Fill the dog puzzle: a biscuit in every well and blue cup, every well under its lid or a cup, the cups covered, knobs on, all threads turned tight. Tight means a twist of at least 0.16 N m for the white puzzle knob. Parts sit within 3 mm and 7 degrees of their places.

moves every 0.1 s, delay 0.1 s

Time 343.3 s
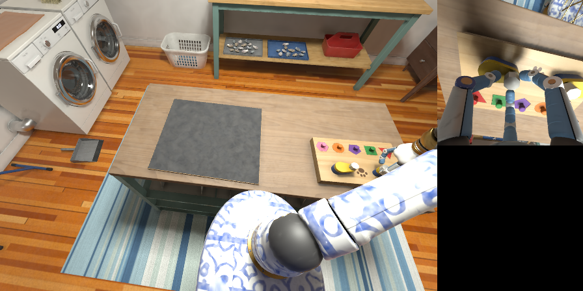C559 R670671328500600500402500520038t500473647i523514647m477514646e611572285

R500501499500447499500
R500501500500450499500
R500501501500469500500
R500501500500489500500
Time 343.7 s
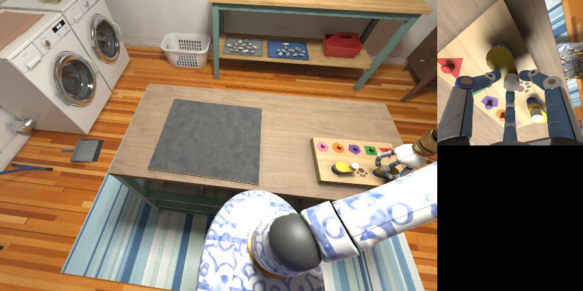C559 R670671328501600500412501453038t500473647i523514647m477514646e613573281

hold
hold
Rt500503500i498499500m502499500
Rt500505500i496497500m504498500
Rt500505500m504498500
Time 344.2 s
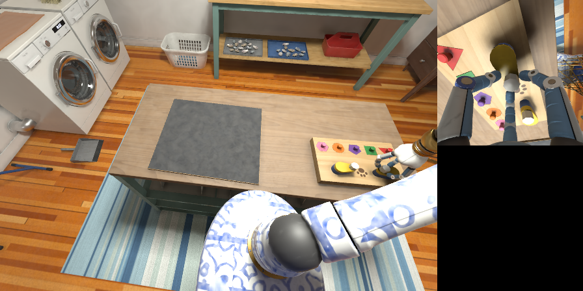C559 R670671328500600500417500445037t500474647i523513647m477514646e613573281

Rt500505500i496497500m504498500
Rt500505500i496498500m504497500
Rt500505500i498499500m499500500
Rt500505500i500500499m499500500
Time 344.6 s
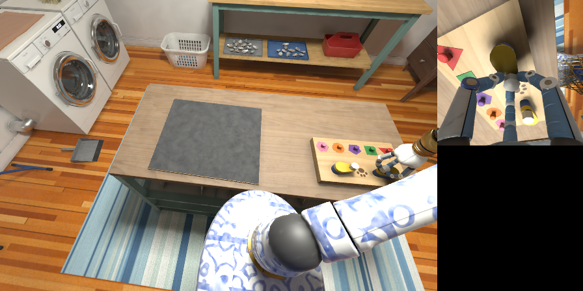C559 R670671328500600500417500445027t500481647i519511647m480512647e613573281

Rt500505497i492496496m509495496
Rt500510494i484491492m517490492
Rt500510494i484491492
R500501500500504500500
R500501500500522500500m516492493
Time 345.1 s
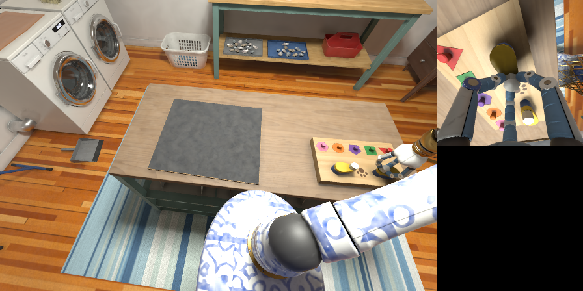C559 R669672328500600500416500445023t500483646i518510646m481510646e613573281

R500501500500542500500t500510495i484492492m516492492
R500501500500552500500t500511495i483492492m516491492
R500501501500553500500t500513494i480491490m518490490
R500501501501553501500t500515493i478490489m519489489
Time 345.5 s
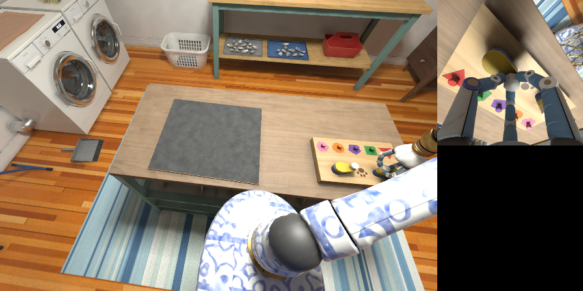C559 R670672328501600500400501495023t500483646i519509646m483511646e612572284

R500501501501554500500
R500501502500554500500i478491489
R500501502500553500500
R500501502501553500500
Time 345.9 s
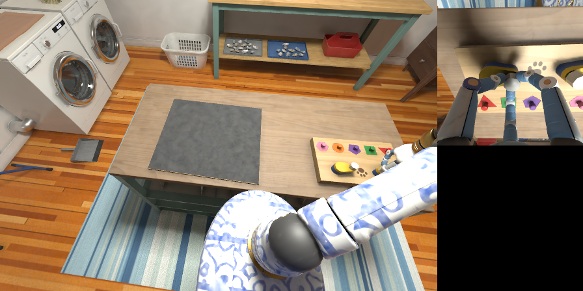C559 R670672327500600499427501568022t500483646i519508646m484511646e609571289

R500501502501553500500i477492488m517489490
R501501503501553500500
R501501503501554500500
R502501503501554500500
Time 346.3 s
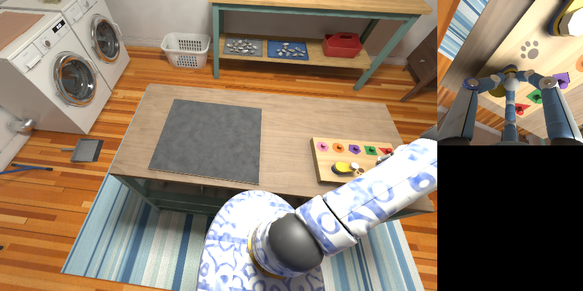C559 R669672327500600499509501600022t500482646i519508646m484509646e606571296

R502501503500553500500
R502501503500553500500i476493488
R502501503501553500500
R503501503501554499500
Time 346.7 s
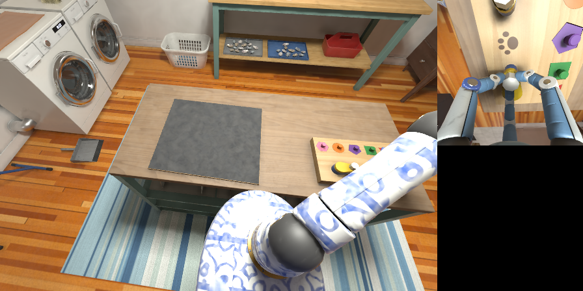C559 R669672327499600499578501562022t500481646i518508646m483508646e603572300

R503501502500553499500i478494489m519493490
R503502502500553499500
R503502501501553499500t500517492i480493490m520494490
R503501501501553500500
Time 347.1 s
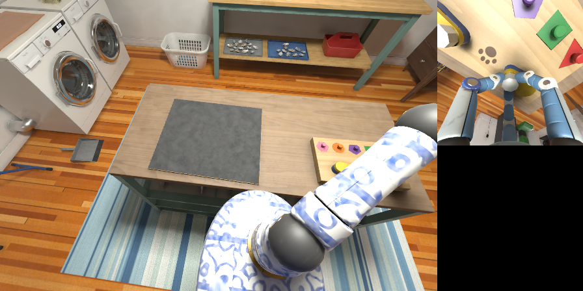C559 R669672328499600499599501487022t500481646i516509646m481507646e600573305

R503502500500554500500
R503502500500553500500i481491490m522495490
R503502500500553499500
R503502499500553500500
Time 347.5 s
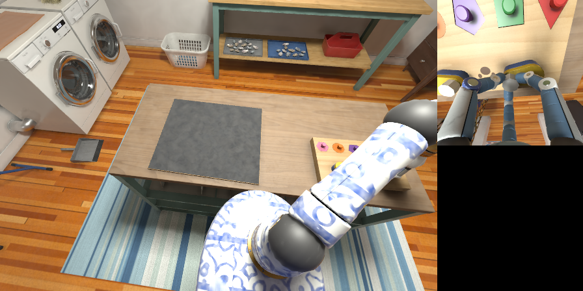C559 R669672328499600500559501419022t500482646i516510646m481508646e598575310

R502502499500554500500t500516492i482489490m523494489
R502502499500554500500
R502502499500553500500
R501502499499553500500
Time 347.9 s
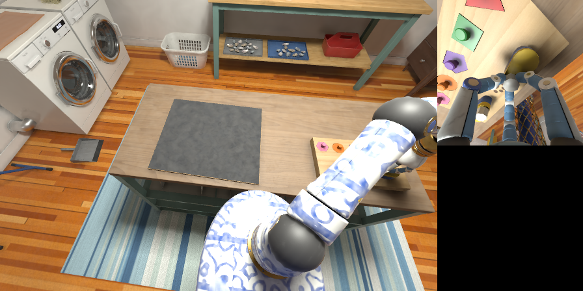C559 R669672328500600501482501402022t500483646i517510646m481510646e596578314

R501502499499553500500
R501502499500554500500
R501502499500550500500
R500502499500531500500i479490488
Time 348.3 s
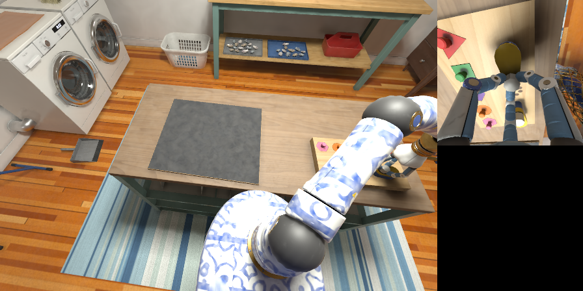C559 R670672328500600500423500436022t500484646i518509646m483511646e594580317

R500502499500511500500
Rt500512494i481492491m517491492
Rt500514493i479491489m519490490
Rt500511494i483493492m515492492
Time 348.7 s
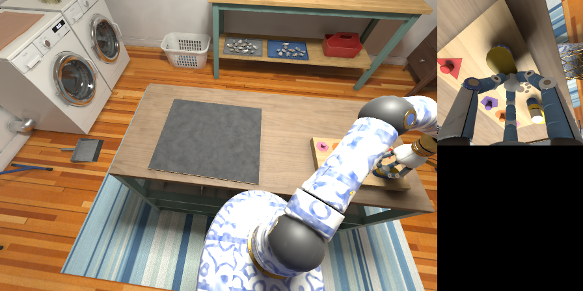C559 R670672328501600500408501460022t500484646i518509646m483512646e593581318

Rt500504498i494497498m506498498
Rt500499500i501500500m500501500
Rt500499500m499501500
Rt500499500i501501500m499501500
R500502500t500498500i502501500m499502500
Rt500493500i505503500m496503500
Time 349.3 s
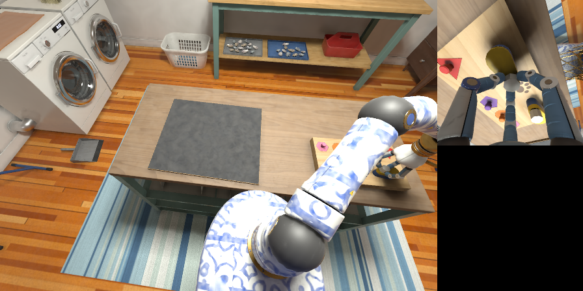C559 R670672328501600500408500460028t500481646i521511647m480513647e593581318

Rt500492500i504503500m495503500
Ri502502500m497501500
Rt500498500i500501500m499499500
R500501500500496500500
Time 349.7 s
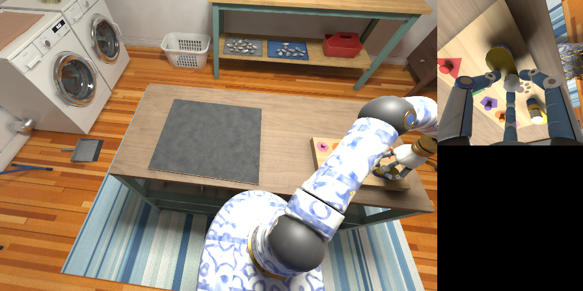C559 R670672328501600500408500460039t500473646i524513647m476515647e593581318

R500501500500477500500
R500501500500458500500
R500501500500449500500
R500500500500447500500
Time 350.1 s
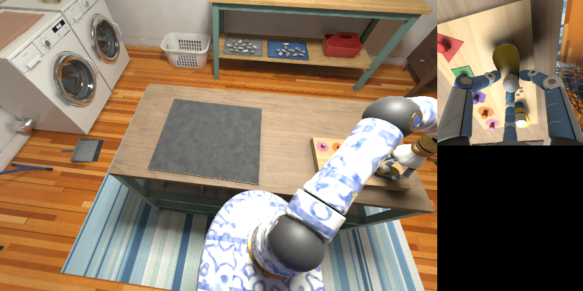C559 R670672328500600500433500426038t500473646i524513647m477514647e594580316

R500500499500446500500
R500501500500447499500
R500501500500447499500
R500501500500446500500
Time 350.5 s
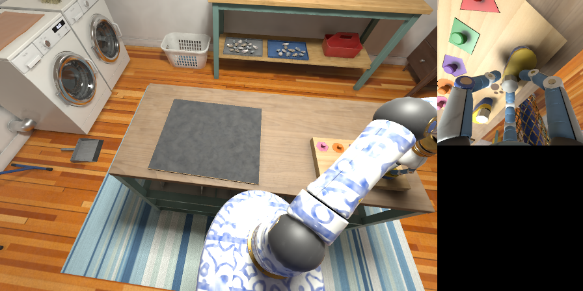C559 R669672328500600500508500400038t500473646i524513647m477514647e597577312

R500500500500447500500
R500501500500447500500
R500501500500447500500
R500501500500447500500
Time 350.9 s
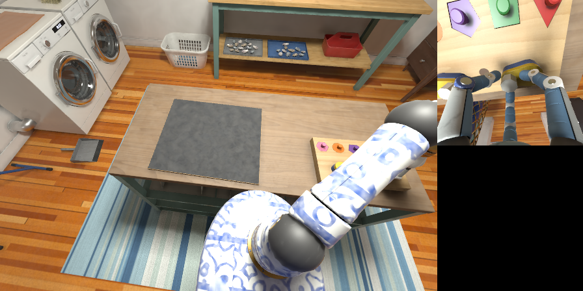C559 R670672328500600500577500437038t500473646i524513647m477514647e599574307

R500501500500447500500
R500501500500447500500
R500500500500447499500
R500500500500447499500
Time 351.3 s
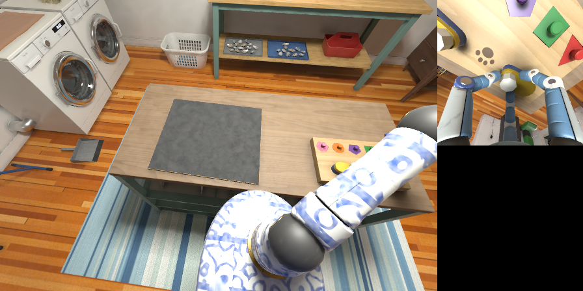C559 R670672328500600500599500512038t500473646i524513647m477514647e602573303

R500501500499446500500
R500501500499447500500
R500501500500447500500e503497491
R500501499500447500500
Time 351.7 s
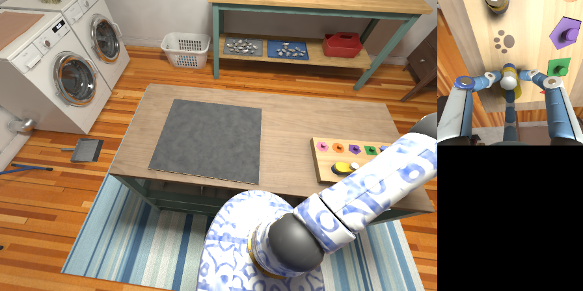C559 R670672328500600499560500580038t500473646i524513647m477514647e604571298

R500501500500447500500
R500501500500447500500
R500501500500447499500
R499501500500447499500
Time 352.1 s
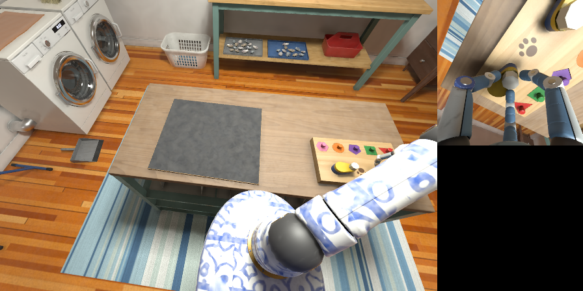C559 R670672328500600500474500597038t500473646i524513647m477514647e607571292

R499501500499447500500
R500501500499447500500
R501501500500447500500
R500501500500447500500
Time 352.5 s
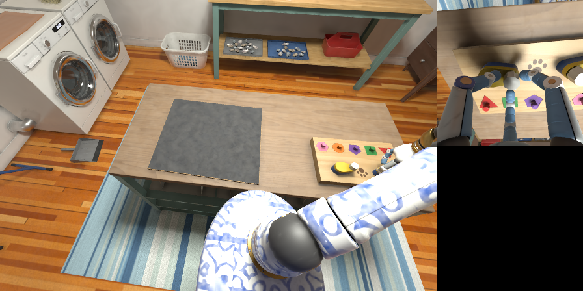C559 R669672328500600499417500556038t500473646i524513647m477514647e609571289

R499501500500447499500
R500501500500447499500
R500501499500447500500
R500501500500450500500
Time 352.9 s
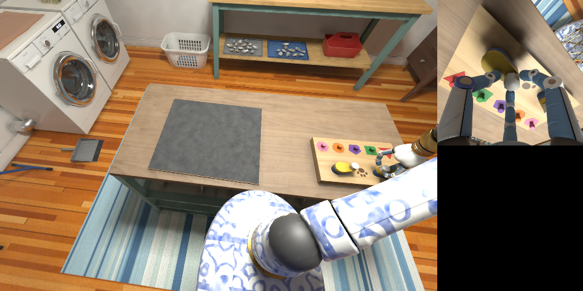C559 R670672328500600500405500470038t500473646i524513647m477514647e613573282

R500501500500469500500
R500501500500490500500
R500501500
hold
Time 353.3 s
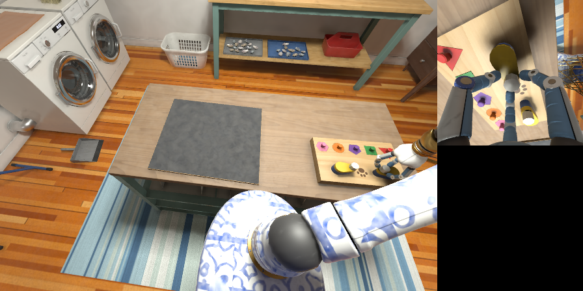C559 R670672328500600500417500445038t500473646i524513647m477514647e614574281

Rt500502500i497499500m502498500
Rt500504500i495497500m504497500
Rt500504500m504497500
Rt500504500i495497500m505498500
Rt500504501i495497500m501500500
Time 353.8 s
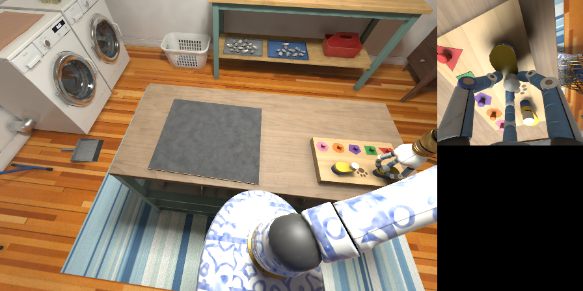C559 R670672328500600500416500445029t500478646i520511647m480511647e614574281

Rt500504500i499500499
Rt500505500i500500499
Rt500505500
Rt500503500
Rt500505497i491495496m509495496
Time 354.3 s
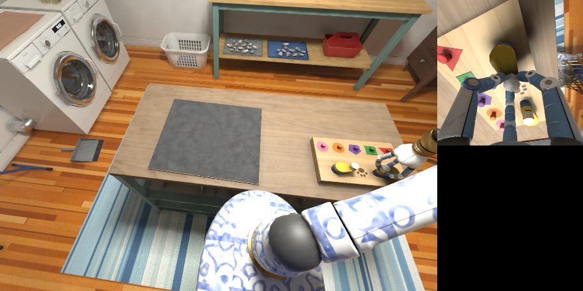C559 R670672328500600500416500445027t500483647i520512647m479512647e614574281

Rt500510494i483490492m517490492
Rt500515492i478487488m522488488
R500500500500503500500i479488488m521489489
R500500500500523500500m520490489
R500501500500543500500
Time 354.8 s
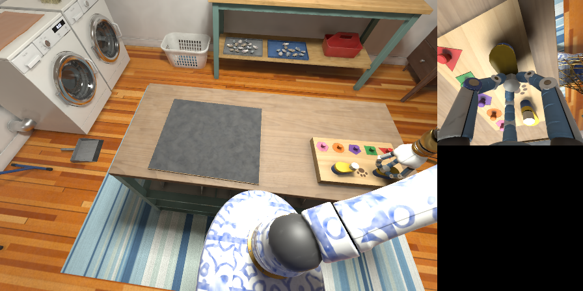C559 R669672328500600500413500451022t500484646i518510646m482510646e613573282

R500501500500553500500
R500500500500555500500
R500500501501555500500
R500501501501555500500
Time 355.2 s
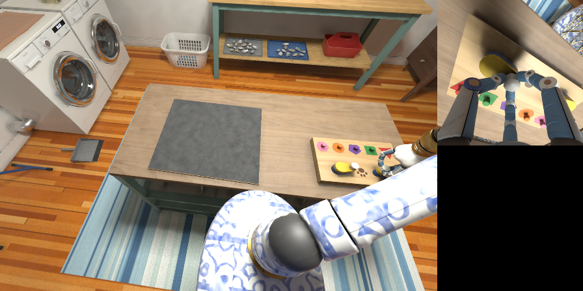C559 R670672327500600499401500517022t500484646i519509646m483511646e611572285

R500501502500555500500i478491488m517488490
R500501502500555501500
R500501502501555500500t500515492i477492488
R500501503501554500500
